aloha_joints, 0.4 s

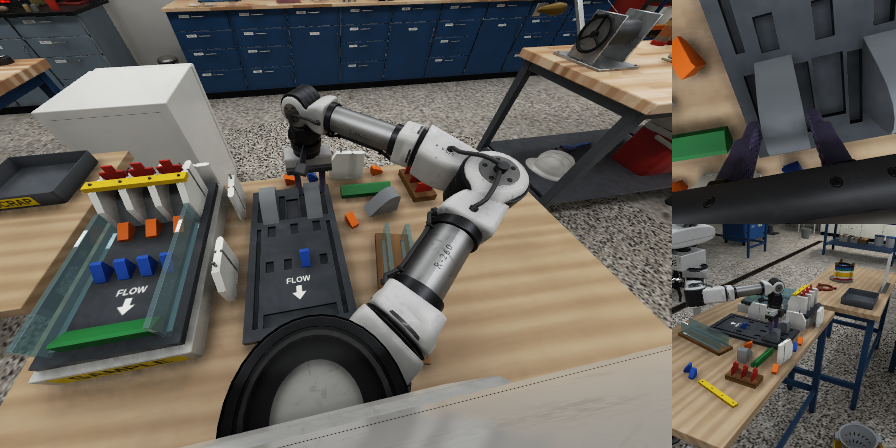R joints 58 100 -83 107 -78 94 -130, 717 -31 78, 1 0 -100, 0 100 0, 50. Torso joints 523. Base. Head -10 52. Camera 245 -14 508, 61 -11 -78, -18 -98 0
[1.014, 1.748, -1.447, 1.862, -1.370, 1.632, -2.277, 0.45, 0.523, 0.000, 0.000, 0.000, -0.182, 0.899]

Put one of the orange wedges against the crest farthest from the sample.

[1.040, 1.821, -1.399, 1.687, -1.304, 1.703, -2.184, 0.40, 0.523, 0.000, 0.000, 0.000, -0.182, 0.899]
